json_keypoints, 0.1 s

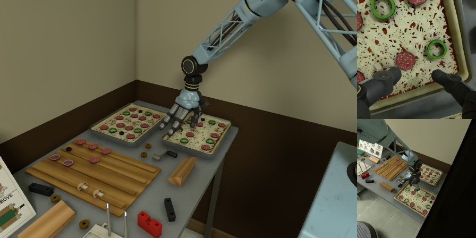R 734 -283 955, 1 3 -100, 20 98 3, 48, tips 0 -36 175, 30 123 158, 0 35 178, -30 122 159. Camera 175 572 1515, 51 -72 -46, -79 -61 8
{"arm": {"points": [732.4, -285.7, 1075.2, 727.0, -315.8, 954.3, 740.6, -249.5, 956.2], "thumb": [0.0, -36.4, 175.5], "index": [30.3, 123.3, 158.3], "middle": [0.0, 34.6, 177.9], "ring": [-30.3, 122.0, 159.4]}}

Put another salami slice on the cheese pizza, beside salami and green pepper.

{"arm": {"points": [755.0, -241.8, 1089.0, 749.1, -272.5, 968.1, 763.5, -205.0, 970.0], "thumb": [0.0, -36.7, 175.3], "index": [30.3, 125.3, 156.3], "middle": [0.0, 35.3, 177.9], "ring": [-30.3, 126.0, 156.4]}}
